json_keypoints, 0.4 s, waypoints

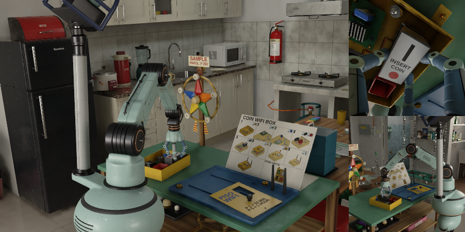R 512 271 68, 1 2 -100, 14 -99 -2, 53, tips 0 -41 147, 24 19 145, -24 19 145. Base. Camera -834 -1096 804, 68 69 -26, 70 -71 -5
{"arm": {"points": [511.3, 268.6, 188.1, 507.0, 307.0, 68.9, 517.2, 235.2, 67.4], "thumb": [0.0, -41.3, 146.7], "index": [24.0, 19.4, 144.7], "middle": [-24.0, 19.4, 144.8]}, "base": [0.0, 0.0, 0.000]}

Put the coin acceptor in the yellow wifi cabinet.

{"arm": {"points": [510.7, 268.2, 185.6, 506.3, 307.4, 66.4, 516.6, 234.3, 64.8], "thumb": [0.0, -43.5, 146.7], "index": [25.6, 20.0, 144.5], "middle": [-25.5, 20.1, 144.6]}, "base": [0.0, -0.8, 0.000]}
